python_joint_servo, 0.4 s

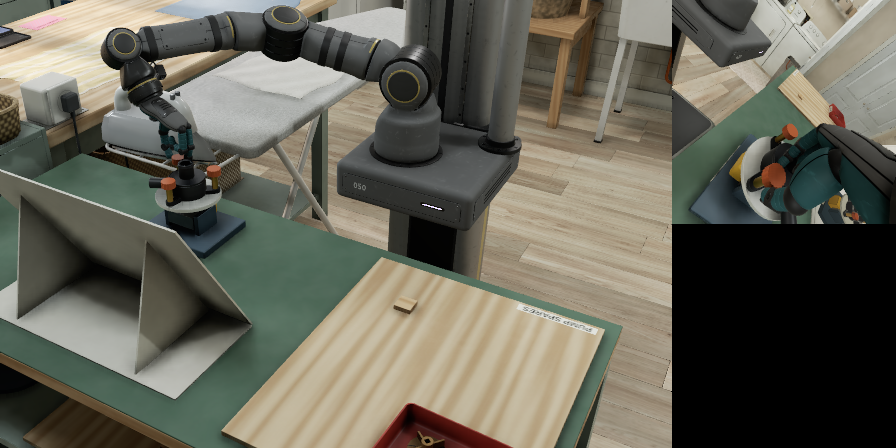R joints 81 74 78 53 -35 104 -109, 387 -320 138, 1 0 -100, 11 99 0, 18, tips 12 18 104, 12 61 106, 5 36 62. Torso joints 576. Base. Camera 1377 570 811, -74 -41 -53, -49 87 1
arm.servo_j([1.408, 1.289, 1.354, 0.918, -0.614, 1.811, -1.907])
arm.gripper.move(0.018)
arm.move_thumb(0.012, 0.018, 0.104)
arm.move_index(0.012, 0.061, 0.106)
arm.move_middle(0.005, 0.036, 0.062)
torso.move(0.576)
base.move(0.000, 0.000, 0.000)

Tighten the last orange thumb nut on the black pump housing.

arm.servo_j([1.372, 1.296, 1.344, 0.875, -0.628, 1.859, -1.961])
arm.move_index(0.012, 0.060, 0.106)
